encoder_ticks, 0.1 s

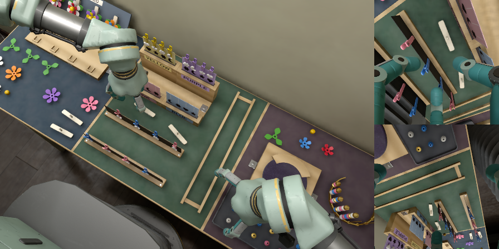R joints 78 59 -75 136 -126 105 94, 365 -219 199, 6 17 -98, -62 78 9, 135, tips 0 -76 146, 65 37 147, -65 38 146. L joints 102 32 -115 108 -111 82 50, 474 152 152, 1 1 -100, 100 1 1, 48, tips 0 32 147, 27 -16 146, -28 -16 146. Torso joints 414. Base. Camera 224 -139 897, 32 16 -93, 51 -86 3
2933,2725,1190,3594,615,3246,3117,135,0,-76,146,65,37,147,-65,38,146,3203,2415,734,3273,789,2980,2613,48,0,32,147,27,-16,146,-28,-16,146,414,0,0,2048

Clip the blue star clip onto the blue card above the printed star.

2935,2724,1191,3593,616,3248,3116,135,0,-76,146,65,37,147,-66,38,146,3163,2403,725,3368,724,2954,2750,48,0,33,147,28,-16,146,-28,-16,146,412,0,0,2048
